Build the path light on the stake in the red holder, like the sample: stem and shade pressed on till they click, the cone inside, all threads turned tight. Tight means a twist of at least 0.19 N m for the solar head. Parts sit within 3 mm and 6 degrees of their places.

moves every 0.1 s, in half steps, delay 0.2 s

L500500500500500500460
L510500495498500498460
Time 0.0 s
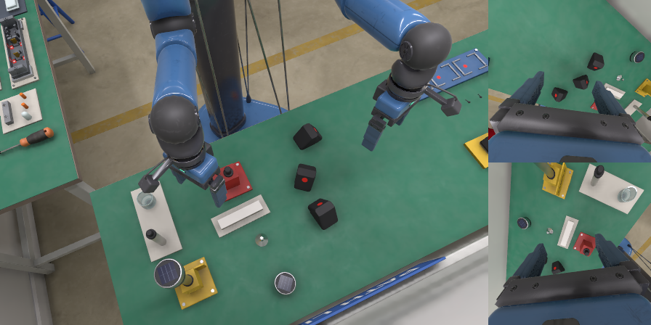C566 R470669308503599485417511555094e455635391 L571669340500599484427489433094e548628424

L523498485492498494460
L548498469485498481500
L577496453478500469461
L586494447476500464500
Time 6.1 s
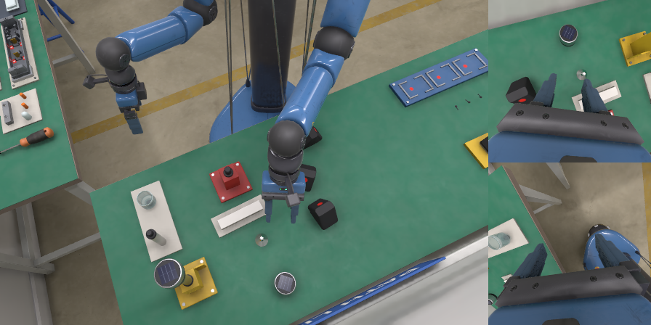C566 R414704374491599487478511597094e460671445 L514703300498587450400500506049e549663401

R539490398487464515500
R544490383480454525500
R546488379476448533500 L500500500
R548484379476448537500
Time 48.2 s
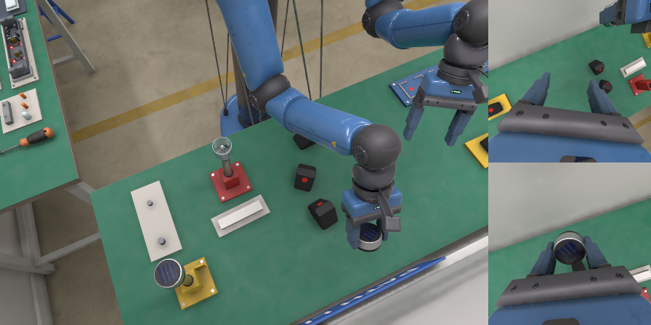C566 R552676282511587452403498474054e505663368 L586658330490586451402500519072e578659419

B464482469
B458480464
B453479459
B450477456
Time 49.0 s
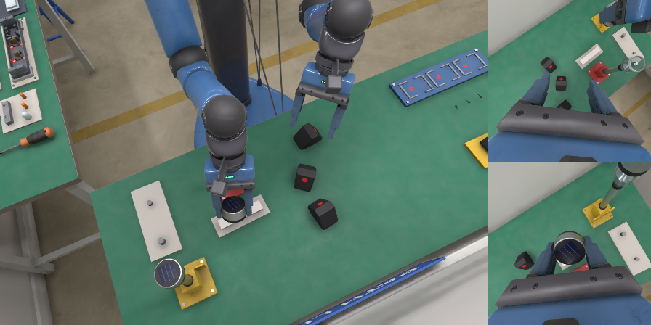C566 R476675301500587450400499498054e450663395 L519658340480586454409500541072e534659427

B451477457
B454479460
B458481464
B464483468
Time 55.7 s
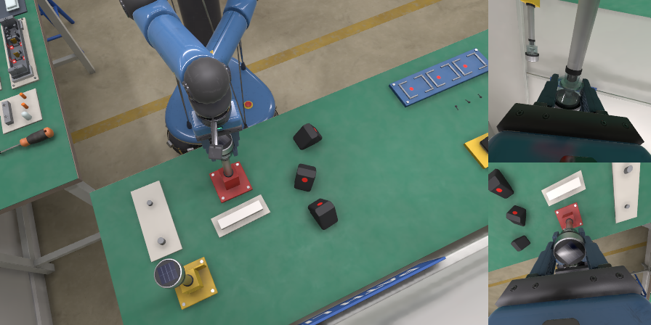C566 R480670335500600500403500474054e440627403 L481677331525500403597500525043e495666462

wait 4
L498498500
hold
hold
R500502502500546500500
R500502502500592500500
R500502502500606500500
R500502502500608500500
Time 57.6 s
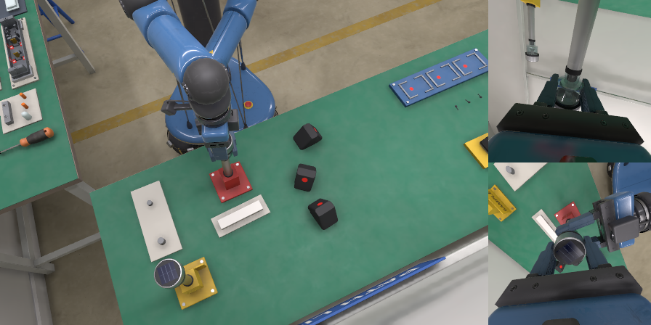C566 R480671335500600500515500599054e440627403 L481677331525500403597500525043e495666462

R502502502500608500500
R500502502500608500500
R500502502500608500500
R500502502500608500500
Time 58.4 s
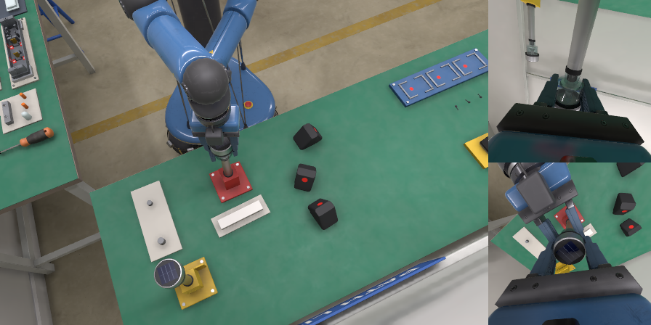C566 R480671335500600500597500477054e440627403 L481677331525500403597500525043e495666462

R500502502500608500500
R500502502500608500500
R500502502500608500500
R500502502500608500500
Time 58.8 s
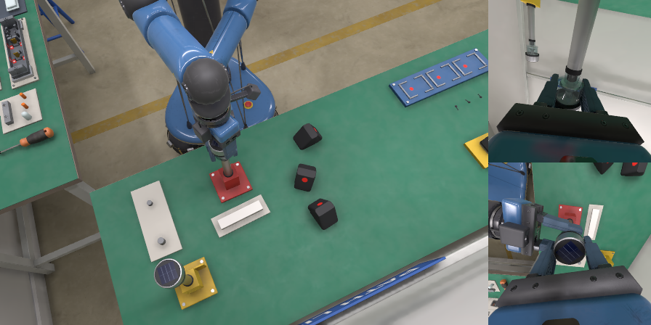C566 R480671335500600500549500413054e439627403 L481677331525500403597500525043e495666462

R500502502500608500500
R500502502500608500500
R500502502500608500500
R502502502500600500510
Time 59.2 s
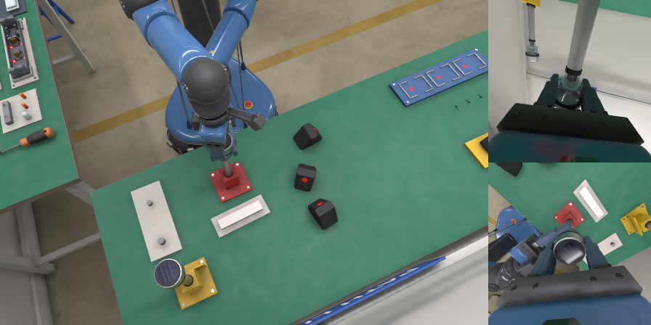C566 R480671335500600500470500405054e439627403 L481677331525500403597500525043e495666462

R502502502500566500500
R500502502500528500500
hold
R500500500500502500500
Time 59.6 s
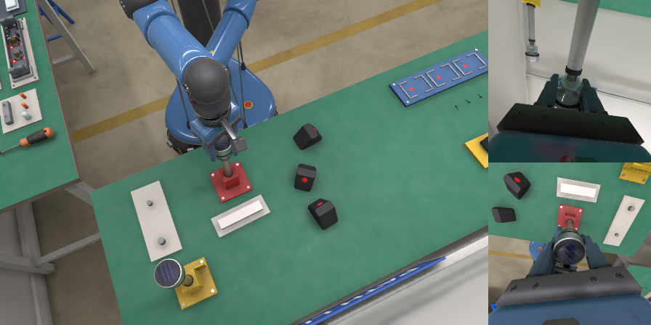C566 R480671335500600500427500432064e440627403 L481677331525500403597500525043e495666462

hold
hold
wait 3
R500498500500458500500
R500498500500414500500
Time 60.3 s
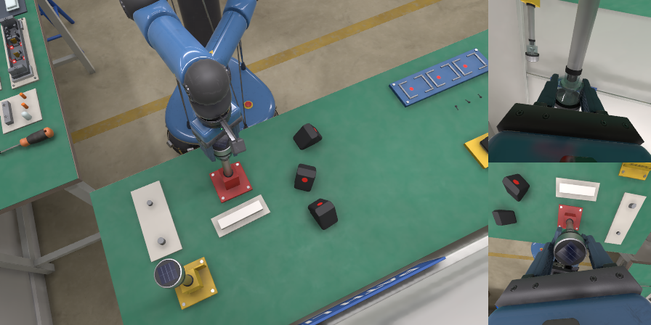C566 R480672335500600500426500432064e440627403 L481677331525500403597500525043e495666462

R500498502500400500500
R500500502502400500500
R500500500502400500500
R500498500500400500500
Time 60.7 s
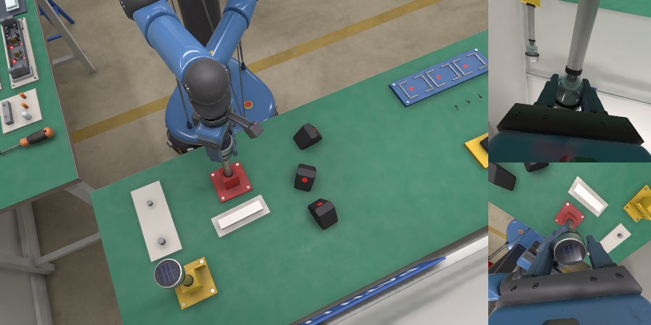C566 R480672335500600500489500401064e440627403 L481677331525500403597500525043e495666462

R500500502500400500500
R500500502500400500500
R500498500500402500500
R500498500500402500500
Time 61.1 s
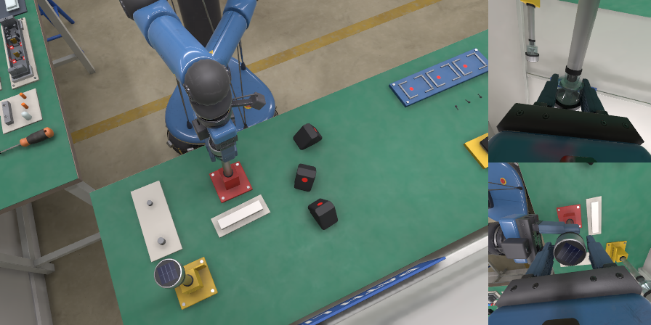C566 R480672335500600500561500421064e440627403 L481677331525500403597500525043e495666462

R500500500500400500500
R498500502500400500484
R498498502500400500500
R500498500500406500500
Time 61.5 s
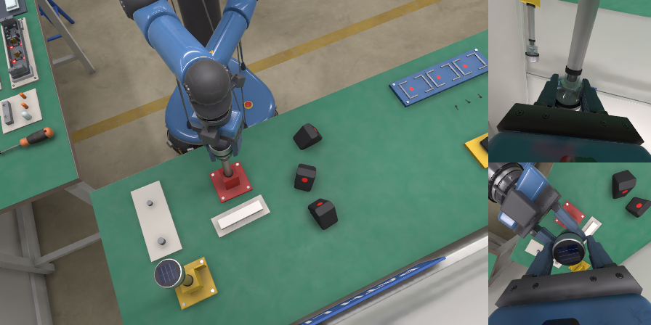C566 R480672335500600500599500486064e440627403 L481677331525500403597500525043e495666462

R500500500500442500500
R500500500500480500500
hold
R500500502500508500500
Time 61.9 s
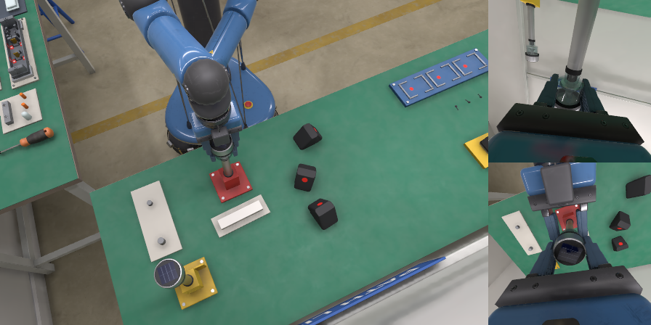C566 R480671335500600500595500531054e440627403 L481677331525500403597500525043e495666462

R500500502500544500500
R502500502500582500500
R502500500500598500500
R500500500500600500500
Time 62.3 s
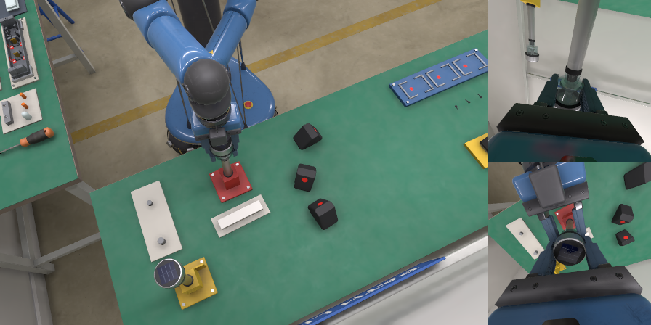C566 R480672335500600500600500498054e440627403 L481677331525500403597500525043e495666462

R500500500500600500500
R500500502500600500500
R500500502500600500500
R500500502500600500500
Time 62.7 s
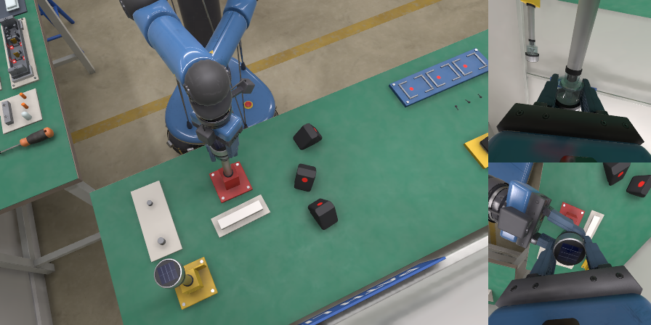C566 R480672335500600500570500429054e440627403 L481677331525501403597500525043e495666462

R500500502500600500500
R500500502500600500500
R500500500500600500500
R500500500500600500500
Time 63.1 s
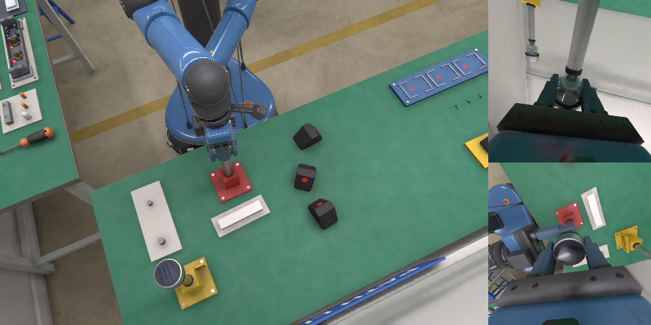C566 R480672335500600500501500400054e440627403 L481677331525500403597500525043e495666462

R500500502498602500500
R500500502500596500500
R500500502500560500500
R500500502500524500500
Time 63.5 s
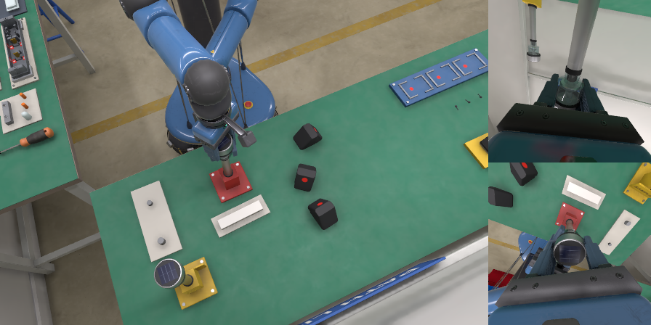C566 R480672335500600500434500425055e440627403 L481677331523500403597500523043e495666462

hold
hold
R500500502500502500522 L500498498500498500529
hold
hold
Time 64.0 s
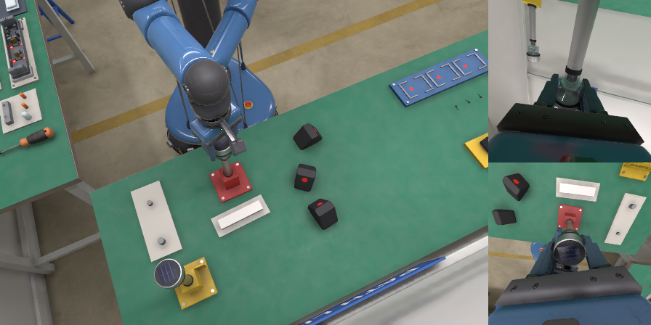C566 R480672335500600500427500432054e440627403 L481677331524500403597500524043e495666462

hold
hold
L502500500
L502500502500498500500
hold
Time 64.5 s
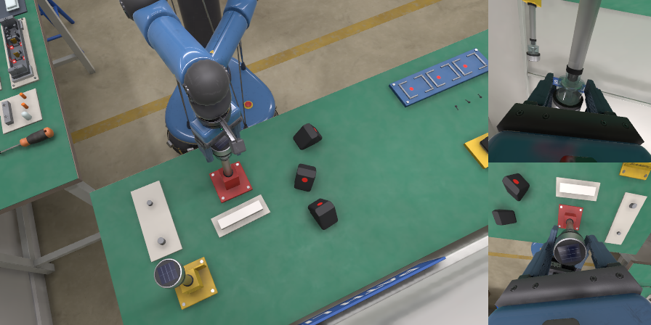C566 R480672335500600500426500432076e439627403 L481676331524500403597500524072e495666462

R500496500 L500500502
R502486498494498498500 L497500510
R502472498486496493518 L494500524
R496458508479494485500 L487498545
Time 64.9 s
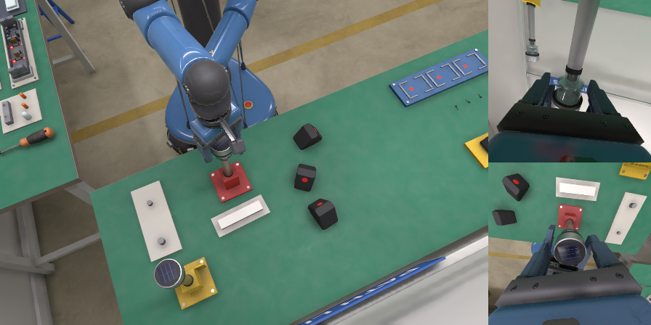C566 R480671335500600499427500432076e439628403 L481676331525500403597500525072e495666462

R489452521473494480500 L482496563
R475462545475494478500 L481498573
R464474566479494477500 L481498573
R459482574481494477500 L481498571
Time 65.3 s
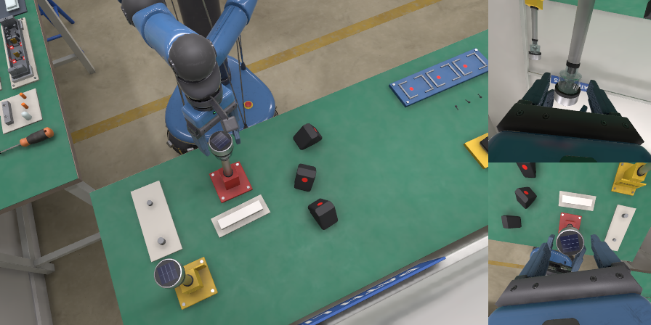C566 R478662338513598483429496429093e433642412 L478676342525500403597500525072e498669473

R461484574483494477500 L482500569
R468488560487494481500 L486500555
R479492539493496490500 L492498534
R491498517496498496500 L495500516
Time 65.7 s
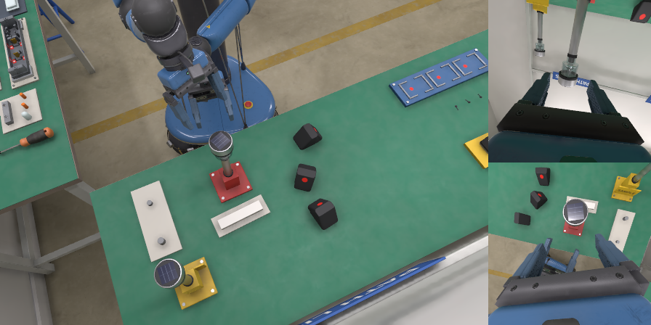C566 R470658354530590470432498427094e422657427 L474677358525500403597500525072e502671483

R498502504 L500502504
hold
hold
R500498502
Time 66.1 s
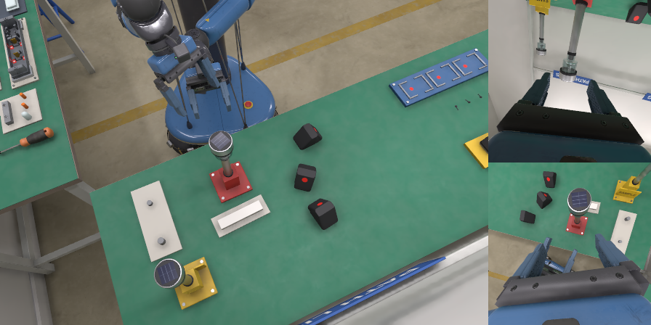C566 R468657358534588467433498426094e421659429 L473676361525500403597500525072e503671485

hold
hold
hold
hold
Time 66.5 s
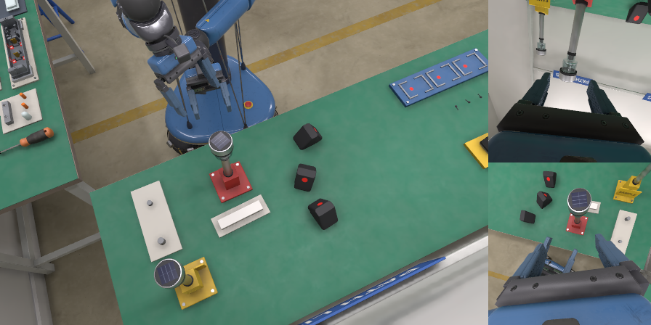C566 R468657358534588468433498426094e421659429 L473676361525500403597500525072e503671484

hold
hold
hold
hold
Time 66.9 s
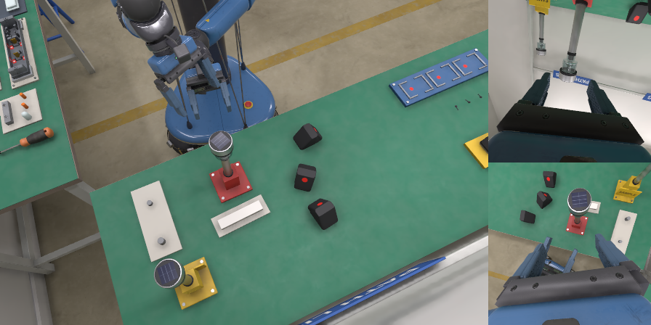C566 R468657358534588468433498426094e421659429 L473676361525500403597500525072e503671484

hold
hold
hold
hold
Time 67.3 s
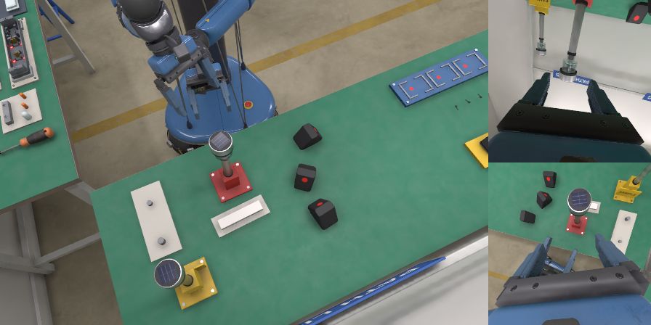C566 R468657358534588468433498426094e421659429 L473676361525500403597500525072e503671484

hold
hold
hold
hold
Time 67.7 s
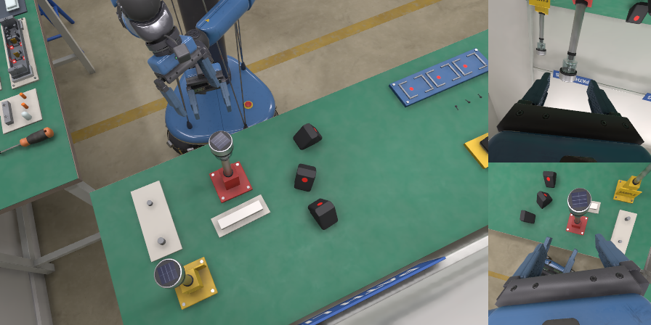C566 R468657358534588468433498426094e421659429 L473676361525500403597500525072e503671484

done
